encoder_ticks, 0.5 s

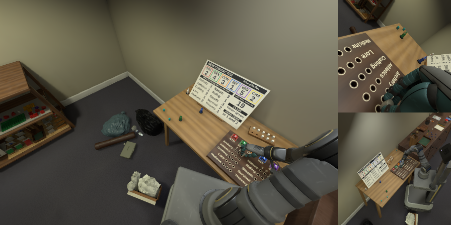R joints 40 33 -4 118 -126 -55 35, 362 -132 804, 3 5 -100, 50 86 6, 6, tips 13 29 105, 20 47 106, 5 49 105. Torso joints 518. Base. Camera 10 181 1483, 58 19 -80, 31 -95 0
2499,2422,2003,3394,610,1423,2444,6,13,29,105,20,47,106,5,49,105,518,0,0,2048

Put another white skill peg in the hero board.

2448,2405,1989,3400,576,1474,2508,0,14,34,103,19,44,104,5,47,104,518,0,0,2048
